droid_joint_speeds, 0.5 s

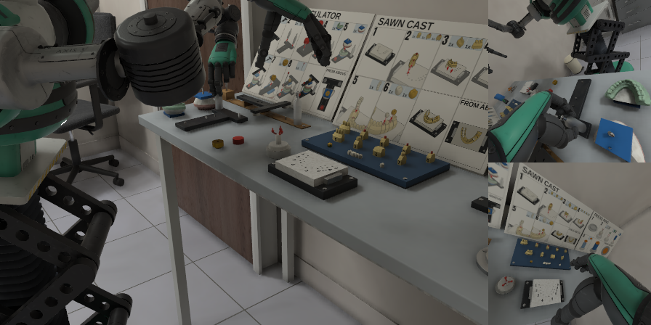R joints 100 20 -69 95 -124 98 -114, 551 7 240, 0 0 -100, 100 0 0, 96, tips 15 -12 123, 21 106 124, 4 106 125, -13 107 122, -28 104 102. L joints -33 132 -10 71 -1 84 40, 417 471 69, -2 -5 -100, 24 97 -5, 14, tips 16 -32 124, 24 -62 125, 6 -61 125, -10 -43 56, -22 -42 51. Torso joints 210. Base. Camera 401 -904 428, 5 92 -39, 100 -8 -5

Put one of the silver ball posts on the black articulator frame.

[0.00, 0.00, 0.00, 0.00, 0.00, 0.00, 0.00, 0.00, 0.000, 0.000, 0.000, 0.000, 0.000, 0.000, 0.000, 0.000, 0.000, 0.000, 0.000, 0.000, 0.000, 0.000, 0.000, -0.27, 0.14, 0.40, -0.13, -0.67, 0.34, -0.78, 1.00, -0.002, 0.000, 0.000, 0.000, 0.000, 0.000, 0.000, 0.000, 0.000, 0.000, 0.000, 0.000, 0.000, 0.000, 0.000, 0.001, 0.000, 0.000, 0.002]
